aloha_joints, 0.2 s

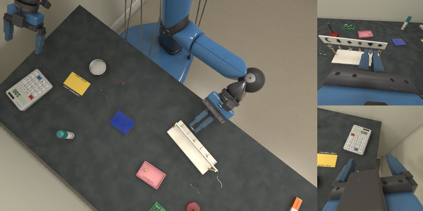R joints -17 -4 123 0 -73 -17, 530 -76 109, 69 21 -69, 48 -85 21, 94. L joints 96 -7 114 66 -102 99, 248 522 99, 90 2 -43, -1 -100 -6, 13. Torso joints 692. Base. Camera 392 502 832, -12 -15 -98, -78 63 0
[1.679, -0.130, 1.988, 1.158, -1.774, 1.727, 0.14, -0.299, -0.061, 2.139, 0.002, -1.273, -0.304, 1.00, 0.692, 0.000, 0.000, 0.000]

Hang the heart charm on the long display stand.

[1.672, -0.132, 1.963, 1.162, -1.752, 1.768, 0.10, -0.300, -0.062, 2.140, 0.001, -1.273, -0.303, 1.00, 0.692, 0.000, 0.000, 0.000]
